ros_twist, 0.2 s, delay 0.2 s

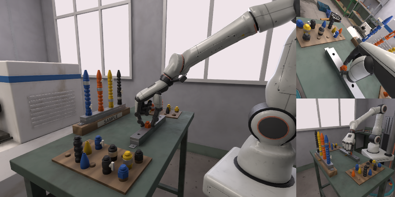R 444 203 873, 0 0 -100, 61 79 0, 9, tips 21 46 177, 22 92 178, 9 62 105, -14 57 93, -30 55 84. Base. Camera -11 609 1108, 73 -65 -20, -66 -75 1

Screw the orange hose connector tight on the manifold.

twist: {linear: {x: 0.000, y: 0.001, z: -0.003}, angular: {x: 0.00, y: 0.00, z: -0.77}}
gripper: {position: 0.000}
thumb: {thumb_x: 0.000, thumb_y: 0.005, thumb_z: 0.000}
index: {index_x: 0.000, index_y: 0.000, index_z: 0.000}
middle: {middle_x: 0.001, middle_y: 0.001, middle_z: -0.015}
ring: {ring_x: -0.001, ring_y: 0.001, ring_z: -0.015}
little: {little_x: 0.002, little_y: 0.004, little_z: -0.013}
cmd_vel: {linear: {x: 0.000, y: 0.000}, angular: {z: 0.00}}
